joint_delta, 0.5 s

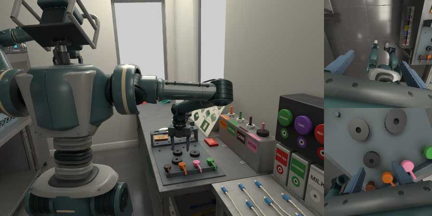R joints 23 86 -54 121 70 -67 46, 300 -387 91, 0 -1 -100, -15 -99 1, 64. L joints 142 41 -102 112 134 -97 70, 322 144 487, 0 0 -100, 0 -100 0, 110. Torso joints 478. Base. Camera -681 -394 595, 96 9 -28, 8 -100 -5

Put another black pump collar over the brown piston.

R485445484487443502452500 B500500500
